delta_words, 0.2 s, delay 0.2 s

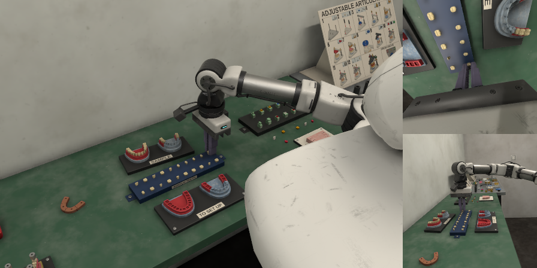R 18 660 822, 0 100 1, -55 -1 84, 7. Base. Camera 689, -1 60 80, 100 1 0

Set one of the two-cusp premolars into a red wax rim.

R right 1 up 17 near 3 ccw 4 close 7 B500500500
